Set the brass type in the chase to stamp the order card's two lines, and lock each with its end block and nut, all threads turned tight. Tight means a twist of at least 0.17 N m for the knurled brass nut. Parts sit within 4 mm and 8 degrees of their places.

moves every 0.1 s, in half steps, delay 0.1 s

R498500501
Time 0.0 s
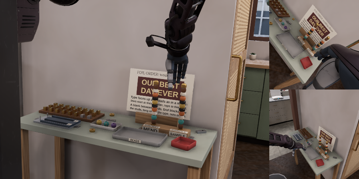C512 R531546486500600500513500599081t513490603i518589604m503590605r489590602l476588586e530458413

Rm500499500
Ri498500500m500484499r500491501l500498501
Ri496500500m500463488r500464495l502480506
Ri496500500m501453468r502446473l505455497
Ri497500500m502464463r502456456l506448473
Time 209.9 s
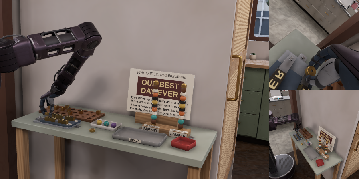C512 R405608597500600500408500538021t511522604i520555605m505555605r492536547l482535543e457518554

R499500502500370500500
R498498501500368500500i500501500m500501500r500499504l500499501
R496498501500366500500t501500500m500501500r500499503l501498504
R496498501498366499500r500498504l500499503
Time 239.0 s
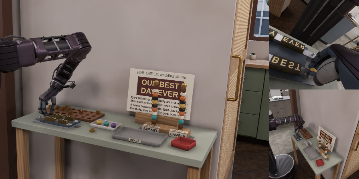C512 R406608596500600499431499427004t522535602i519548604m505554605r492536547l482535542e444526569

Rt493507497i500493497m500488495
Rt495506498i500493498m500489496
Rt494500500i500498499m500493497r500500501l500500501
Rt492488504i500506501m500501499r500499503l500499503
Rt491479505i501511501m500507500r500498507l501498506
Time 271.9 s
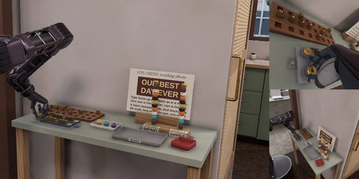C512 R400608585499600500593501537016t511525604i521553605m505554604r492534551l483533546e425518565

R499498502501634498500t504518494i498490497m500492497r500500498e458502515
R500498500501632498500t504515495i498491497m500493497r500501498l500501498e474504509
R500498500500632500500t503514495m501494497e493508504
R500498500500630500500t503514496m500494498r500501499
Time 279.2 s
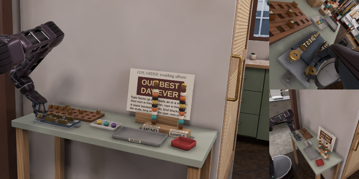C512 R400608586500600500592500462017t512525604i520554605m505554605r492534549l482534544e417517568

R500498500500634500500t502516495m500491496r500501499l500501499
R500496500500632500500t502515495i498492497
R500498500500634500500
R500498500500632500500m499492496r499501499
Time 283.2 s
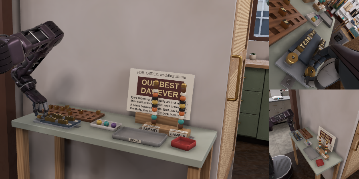C512 R400607586500600500596500472027t513520604i520559605m505559606r492533555l482533550e416517568

R498502499500370500500e545498481
R498502499502368501500m500500499
R498502499502370501500e554484470
R497502497499370502500e589502450
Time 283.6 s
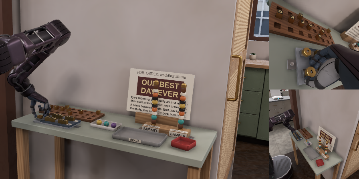C512 R400607586500600500582500557027t513520604i520559605m505559605r492533555l482533550e424516565

R499500498499370502500e628532422
R501500496499368502500e646552394
R502500499501370502500e628548387
R502502499501368502500e593532398
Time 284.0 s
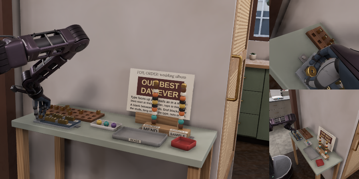C512 R399608585500600498509502600027t513520604i520559605m505559605r492533555l482533550e445519552

R502500501501372502500e550498435
R501498502503412503500
hold
hold
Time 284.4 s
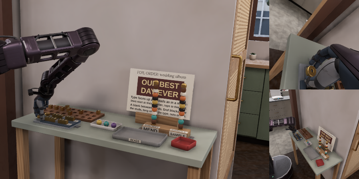C512 R400607585500600500441500581027t513520604i520559605m505559605r492533555l482533550e456521539

hold
R498500499500500500500
R498500501
R498500501500506500500t500505500i499495500m500496500e506512493
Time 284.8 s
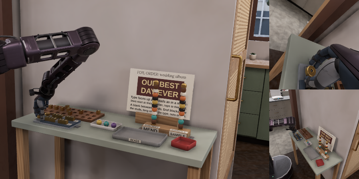C512 R400608585500600500440500580027t513520604i520559605m505559605r492533555l482533550e456520538

R498498501500518500500e515532483
R496500499498542499500i500495500m500496500
R498500499498582499500t501500500i500499500
R498500499500616500500t502514496i499493498m500495498l500500499e494588513
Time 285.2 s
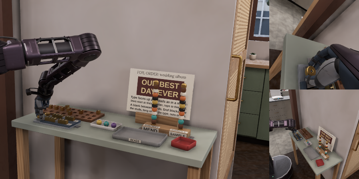C512 R400608585500600499456501590020t512523605i520555606m505556605r492533555l482533550e459525536

R498500499500630500500t503528489i498486495m500488495r500500498l500500498e462562554
R494500500500626500500t504535482i497481492m499483492l501500498e430504594
R493500502501618498500t504532485m499485493r500500497l501500498e388432624
R497498503501608496500t505529486i497482493m499484493l501500498e357382624
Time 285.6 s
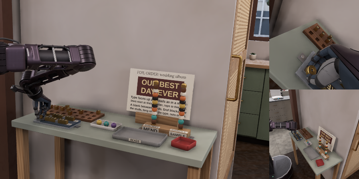C512 R399608585498600499537502593016t511526604i520554605m504555604r492533553l483533548e453537544

R501496502501614496500t507527488i497484494m501485494r500500498l500500498e351390599
R501496502501624496500t507525490i497486495m501487495r500500498l500500498e371432567
R501496502499632498500t506521492i497488496m501490496r500500498l500500498e396468545
R501498502499632498500t505518494i498490497m500492497r500500498e425482529
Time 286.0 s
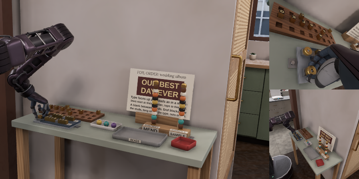C512 R400608585499600500592500539016t511525604i520553605m505554605r492533551l483533546e428519564

R499498502501632498500t504515495i498491497m500494497r500501498l500501498e446498520
R499498502501632498500t503513496i498492498m500495498e465504513
R500498500500634500500t503512497i498493498e483508508
R500498500500634500500t503514496i498491497m500494498r499501499l500501499e501514502
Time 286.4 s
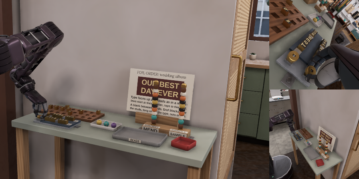C512 R400608585500600500588500453017t512525604i520554606m505555605r492534549l482534544e417518568

R500498500500632500500t503516495i498490497m500493497
R500498500500632500500t503517494
R500498500500632500500t503518494i498489497m500492497r500501499l500501500
R500498500500632500500t503519494i498489496
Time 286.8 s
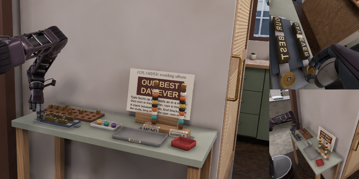C512 R400608586500600500519500402017t513525604i520554606m505554605r491535548l482535543e420522568

R501498498500632500500i498488496r500501499e584520459
R501500498500632500500t503518494e602526440
R499500498502630499500t503517494i498489496r500501500e604518427
R499498498502630499500
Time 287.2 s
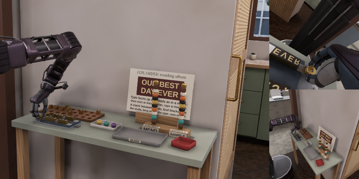C512 R400608586500600499435499424017t513525604i520554606m505555605r492536547l482535543e436526560

R499498498502632501500
R498500499502634501500e564474427
R496500499502632501500
R494498498502626501500t503519493m499491496
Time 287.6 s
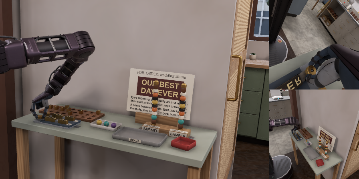C512 R400608585501600500400501504017t513525604i520554605m505554605r492536547l482535543e451524546

R496498499502590501500t503520493i498488496
R498498499502544501500t503521492
Rt504522492i498488496m500491496
R498498499t503520493i498489496m500492497
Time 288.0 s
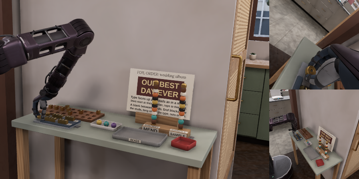C512 R400608585500600500415500553017t513525604i520554605m504554604r492536547l482535543e450514544

Rt502515495i499491497m501494498
R498498499501494498500t501509498i499494499m500496499
R498498499500484500500t500502500i500499500m500499500
R496498499500460500500t500498500i500502500m499501500
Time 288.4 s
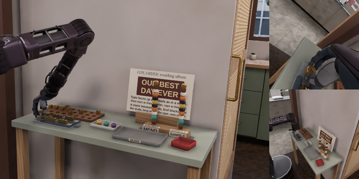C512 R400608585500600500414500550018t513524604i520554606m505554605r492536547l482535543e450514544

R498500499500422500500t500497500i500504500m500504500
R498500499501388498500t499497499
R499500502500372500500
R498498501500370500500r500500501l500499501
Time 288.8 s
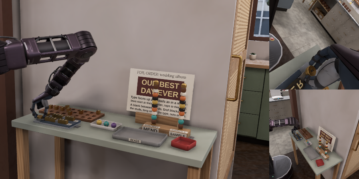C512 R400608585500600500400500497025t513521604i520558606m504558605r492536547l482535543e453524544

R496500501500368500500t500499500r500500503l500498504e435526569
R496500501500368500500m501501500r500499504l500499503
R496500501499370498500r500497504l501499504
R496498501499368498500r500498504l501499503e400470565
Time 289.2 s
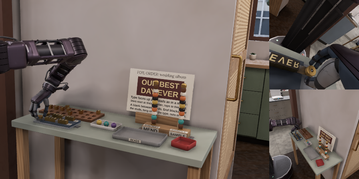C512 R400608586499600501439500421027t513520604i520558606m505559605r492535551l482534546e443531555

R496498499501368498500r500499504l500499503e384438563
R496496499501370498500e391434548
R498494499501370496500l500500501
R501496498501368496500
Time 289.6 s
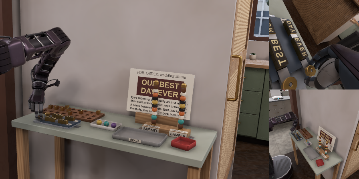C512 R400608586499600500522500402027t513519604i520558606m505559605r492534555l482533549e424523567

R501496498501368498500e467474507
R499498498501368498500e487480501
R496498499500370500500e505488495
R498500499500370500500e524492490
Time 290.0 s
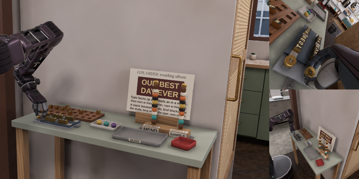C512 R400607586500600500590500456027t513519604i520558606m505559605r492534555l482533550e416517568

R498500499500370500500i500501500e540496484
R498500499502370501500e554500478
R498502499502372501500
R498502499502370501500
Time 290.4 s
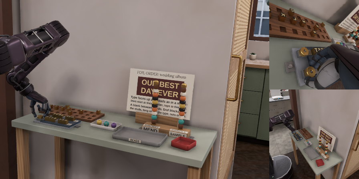C512 R400607586500600500591500541027t513519604i520559606m505559605r492534555l482533550e423516566

R497502497500370500500e589502448
R497502497499370502500e631536419
R501502498499370502500e647556392
R504502499501370502500e624548385
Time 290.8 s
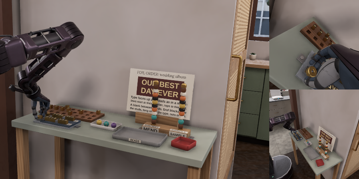C512 R399608585500600499526501597027t513519604i520559606m505559605r492534555l482533550e439517556

R504500499502370501500e585526404
R502498501502388501500e544500442
R499496504503432503500
hold
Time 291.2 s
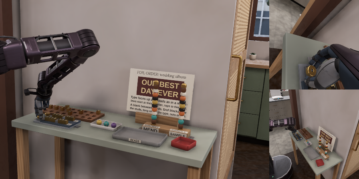C512 R400608585501600500448501586027t513519604i520559606m505559605r492534555l482533550e456522539

hold
hold
R500500500
hold
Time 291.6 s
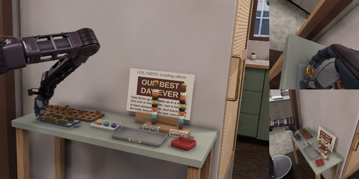C512 R400608585500600500445500583027t513519604i520559606m505559605r492534555l482533550e457521538

hold
R498502499
hold
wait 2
R498498501500510500500t500504500i500493499m500496500e509518490
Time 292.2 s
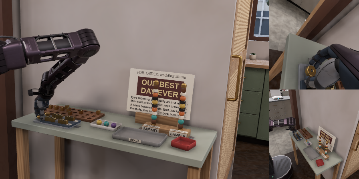C512 R400608585500600500445500583027t513519604i520559606m505559605r492534555l482533550e457522538

R498498501500526500500e518542480
R496500499500556500500m500496501e525586472
R498500499498584499500t501506499i499497499m500498499e512612480
R498500499498600499500t502522493i498490497m499491496r500500498l500500499e490590512
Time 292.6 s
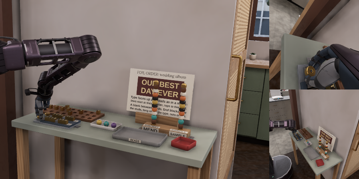C512 R400608586500600500461500592021t512522604i520554605m505555605r492534555l482533550e460530535

R498498499501602498500t505535483i497483493m499483491l501500498e466548548
R494498500501596498500t506538478i497478490m499481490r500500497e443488584
R493498502501590498500t506537479i496477490m500481490l501500498
R497498503501590498500t505535481m500482491r500500498l500500498e376374623
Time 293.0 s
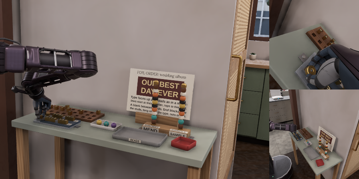C512 R400608585499600499526501597016t512526603i518554605m504554604r492534553l483533548e455540542

R501496502501596498500t503533483i501477491m503484493r500500498l500500498e362374606
R501496502501602496500t502529486i495482493m505488495r500500498l500500498e372410578
R501496502499604498500t501524490i494488496m505490496r500500498e394452551
R501496502499604498500t501518494i496490497m505492497r500500498l500501498e422474534
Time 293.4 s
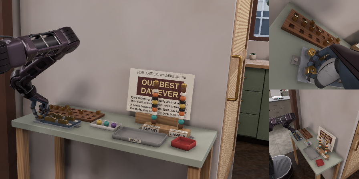C512 R399608585499600500578500563013t513526603i522551605m500552604r492534551l482533546e432520562

R501498502500606500500t500512496i498491497m503494497r500501498e442486523
R499498502500606500500t500509497i498493497m502496498e451494517
R499498502500604500500t502507498i498495498m501498499l500501499e468498512
R499498502500602500500t503506499i498496499r499501499e477502508
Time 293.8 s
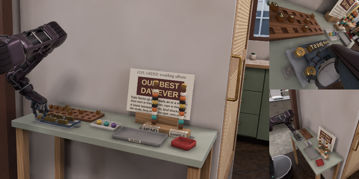C512 R400608586500600500600500497017t510524604i521552605m505553605r492534548l482534544e419517567

R500498500500604500500t504511497i499494498m500496498e486506506
R498498501500604500500t505519494i498490497m500492497e495508503
R499498502500604500500t505523492i498488496m499490496r500501500e506514502
R499498502500602500500t505523492i498487496
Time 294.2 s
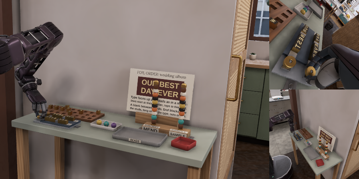C512 R400608585500600500575500433017t510524604i520553605m505554605r491535548l482535543e416518569

R499498502502602501500i498486495m499489496r500501499
R500500500502602501500t505521492i497487495
R500500500502604501500t505518494i497488496m500490496
R500500500500604500500t505515495i497490496m501493497
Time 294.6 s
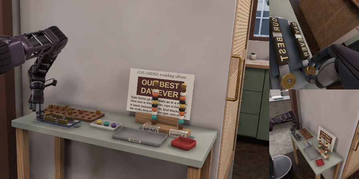C512 R400608586500600500516500401016t511525604i521553605m504554605r491536547l482535543e422522567

R500500500500602500500t505514496i498491497m501494498e571516464
R500500500502602501500t505512496i498492497m500495498e581522454
R500500500502602501500t505511497e587522443
R498500501500602500500
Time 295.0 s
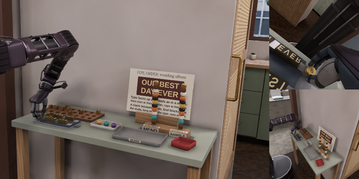C512 R400608585500600500448500414017t511525604i520553605m506555605r491536547l482535543e435526561

R498500501500602500500t505515496i498490497m500491497
R497500503502604501500t504519493i498489496m500488495e560494442
R497498503502604501500t504522492i498488496m500487495
R497498503502580501500
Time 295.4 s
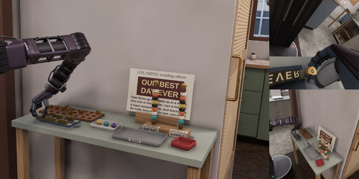C512 R400608585500600499406500467016t512525604i520552605m506555605r491536547l482535543e448526550

R498498506502542501500t505520493
Rt505518494i498493497m498488495
Rt505515495i498495498m498490496
Rt505513496i498497499m498492497
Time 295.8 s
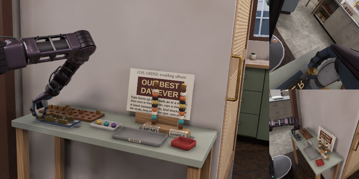C512 R400608584499600499400499502015t512525604i520549604m507556606r491536547l482535543e453524545

Rt501507498i499498499m499495498
Rt499501500i500499500m500498500
Rt497498500i500501500m501501500
Rt497496500i500502500m501503500
